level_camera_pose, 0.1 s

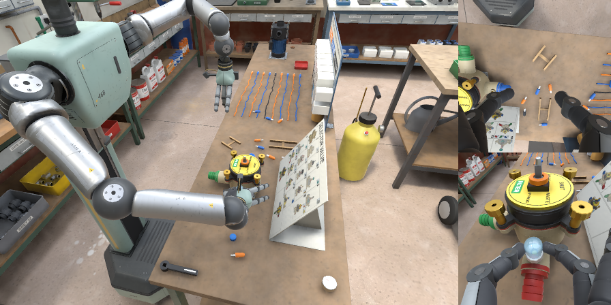R 5 745 644, 8 51 86, 100 0 -9, 20, tips 0 -21 145, 23 99 133, 0 17 146, -23 100 132. L -36 574 1020, 0 100 0, 23 0 97, 57, tips 0 38 145, 23 -103 129, 0 -36 147, -23 -103 129. Base. Camera 857, -3 65 76, 100 5 0
R501686411508551586600500491020t500500500i500500500m500500500r500500500 L491643505500600500523500597057t500500500i500500500m500500500r500500500 B500500500

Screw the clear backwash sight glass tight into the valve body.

R501686411523551583596500473005t500511496i500493505m500486495r500495505 Lr500500501
